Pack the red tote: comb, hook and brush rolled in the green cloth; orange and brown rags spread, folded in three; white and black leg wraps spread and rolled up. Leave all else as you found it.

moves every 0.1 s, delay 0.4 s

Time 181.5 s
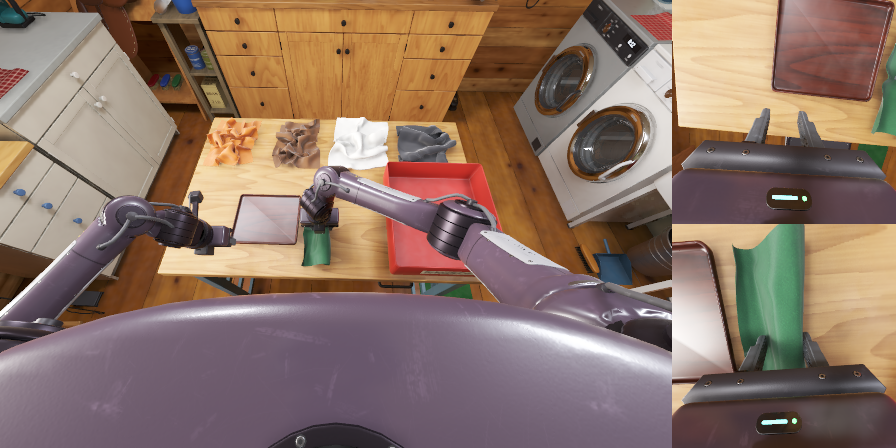C563 R486684341500599517600500499046e553597296 L418662319501597526600500499039e379590237 E500563

hold
hold
hold
R500500499500500500495
hold
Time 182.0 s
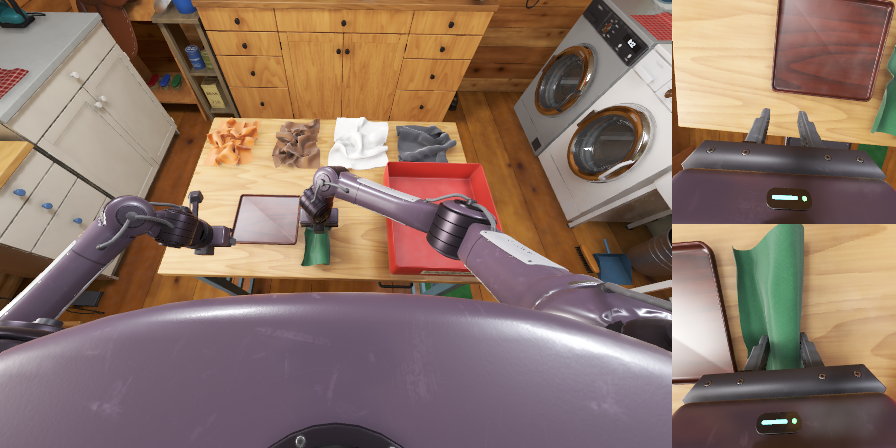C563 R486684341500598518600500499041e553597296 L418662319501597526600500499039e379590237 E500563

R500499499500500500497
hold
hold
hold
R501499499500500501495
R500499499
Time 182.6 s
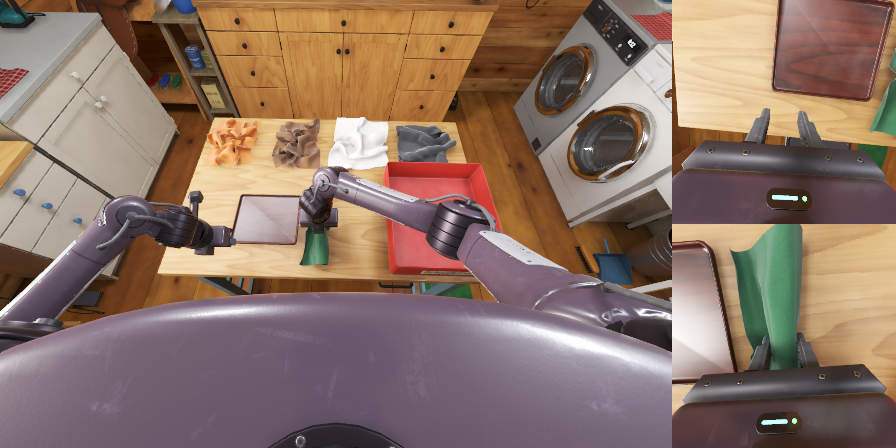C563 R485684341501598518600500499033e552597296 L418662319501597526600500499039e379590237 E500563

hold
hold
R501499499500500500495
hold
hold
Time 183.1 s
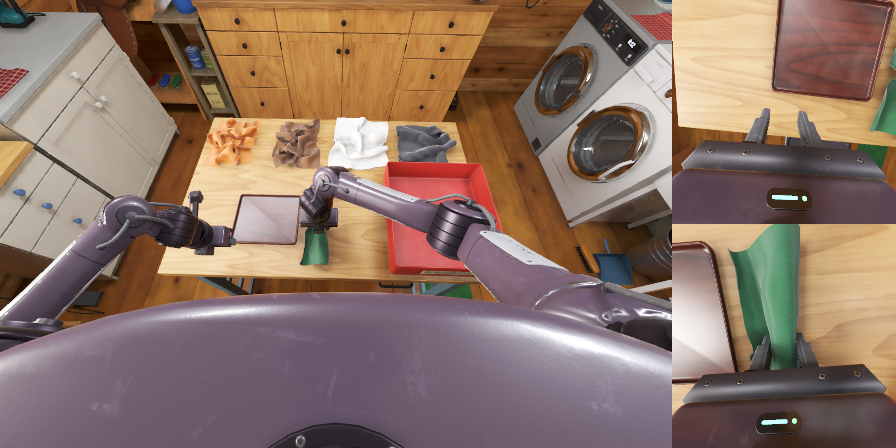C563 R485684341500598518600500499032e553598296 L418662319501597526600500499039e379590237 E500563

hold
hold
hold
hold
hold
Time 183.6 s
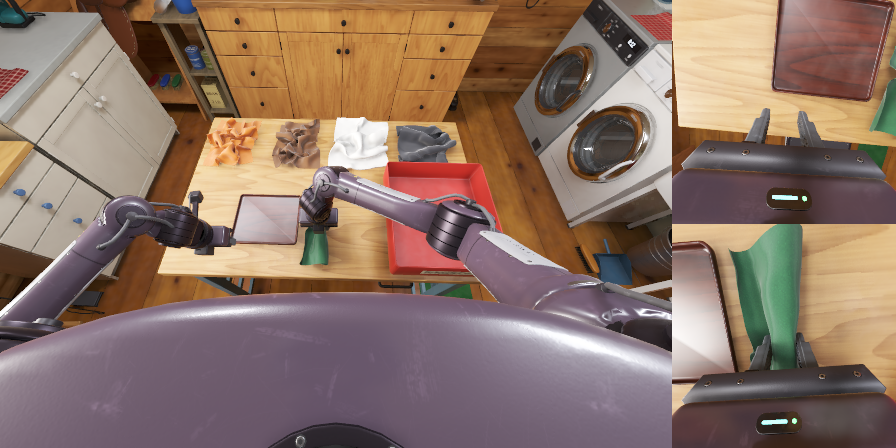C563 R485684341500598518600500499031e553597296 L418662319501597526600500499039e379590237 E500563

hold
hold
hold
R502494499
R503488499
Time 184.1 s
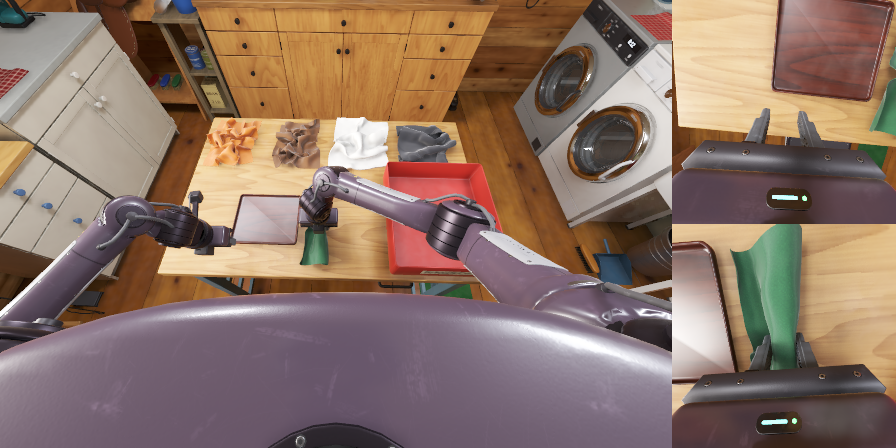C563 R485684341500598518600500499031e552597296 L418662319501597526600500499039e379590237 E500563

R503486499
R503486499
R503486499
R503487499
R503487499
R503486499
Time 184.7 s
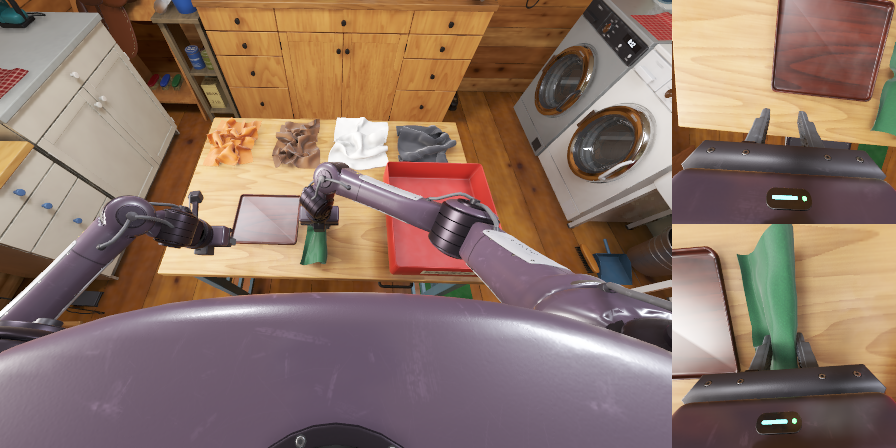C563 R486679340500598518600500499031e554597297 L418662319501597526600500499039e379590237 E500563

R503486499
R503488499
R502492499
hold
hold
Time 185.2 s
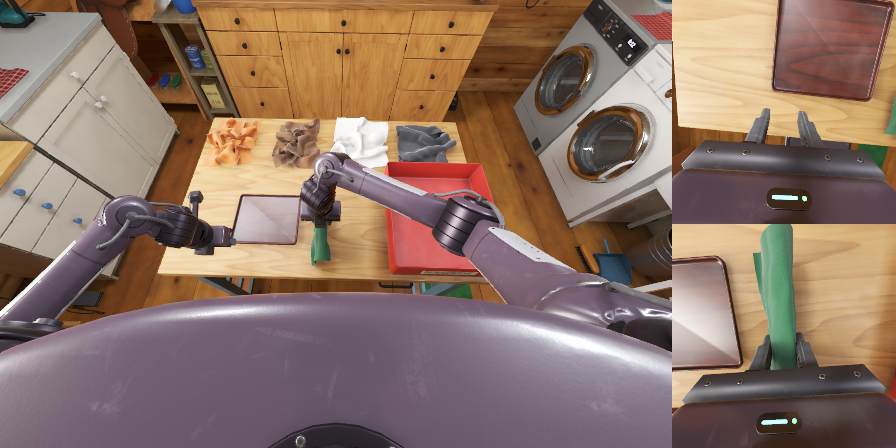C563 R487672340500598518600501499031e556596298 L418662319501597526600500499039e379590237 E500563

hold
hold
hold
hold
hold
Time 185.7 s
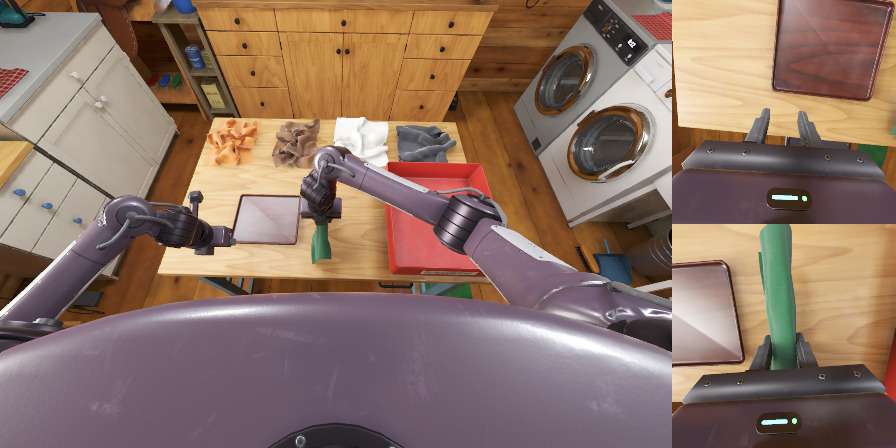C563 R488670340500598518600500499031e556595298 L418662319501597526600500499039e379590237 E500563

hold
hold
hold
R502488499500498500500
R503477499500497500500e502487510
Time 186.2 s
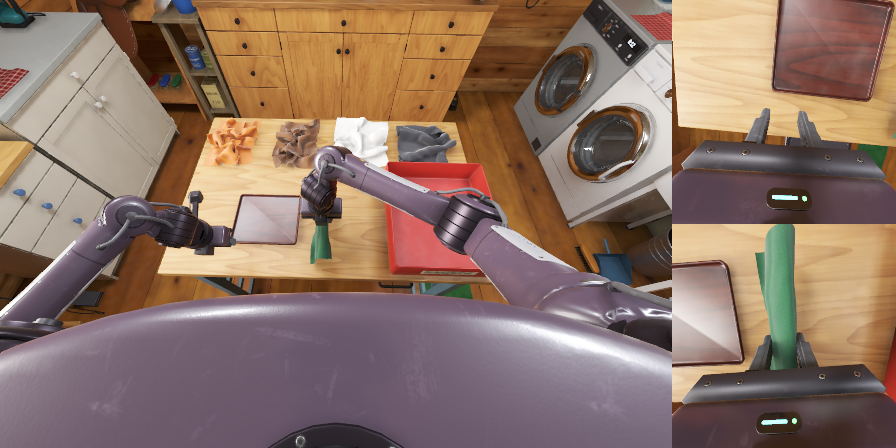C563 R488670340500598518600500499031e556595298 L418662319501596526600500499039e379590237 E500563

R505473499500496500500e506478516
R508475498500495500500e510471518
R513477498500495499500e515470516
R518480498500496499500e517472513
R521484497499496500500e520477508
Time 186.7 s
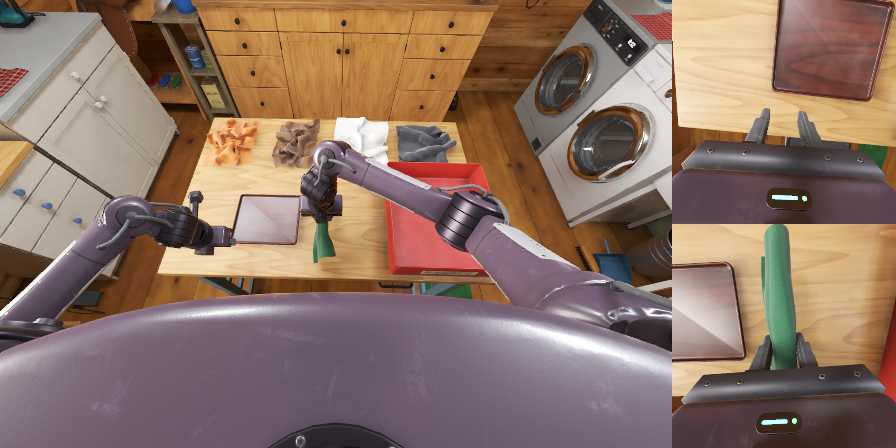C563 R488664340499598518600500502031e558590302 L418662319501597526600500499039e379590237 E500563

R524488497499495500500e524481504 L501499499
R528491498500491500500e528479502
R531492499500486500500e532474501
R532493499500485500500e533477497
R532494498500485500500e533485492
